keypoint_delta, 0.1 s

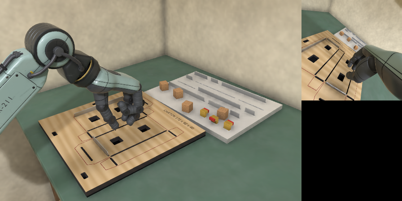R -92 372 581, 4 100 3, 80 -5 60, 17, tips 20 38 149, 30 73 150, 8 74 150, -13 48 80. Base. Camera 447, -3 48 87, 100 5 0

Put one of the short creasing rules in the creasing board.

R546498524504500504497501499t500500500i500501500m500500500r500500500 B500500500
